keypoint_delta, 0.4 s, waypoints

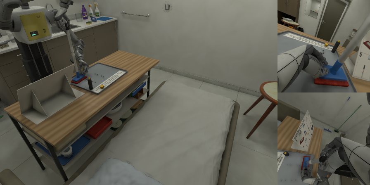R -561 340 1335, 21 96 16, -77 26 -58, 19, tips 15 32 135, 25 68 136, 6 67 136, -11 67 131. L -542 757 1379, -18 57 -80, -97 1 23, 10, tips 16 -38 135, 25 -64 136, 7 -64 135, -11 -44 71. Base. Camera 1630, 0 58 81, 100 0 0

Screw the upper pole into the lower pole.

R495501515501504453522495491t504534486i497481492m500490494r500497500 L501511500493501503503502501t500500500i500500500m497491505r500500500 B500500500
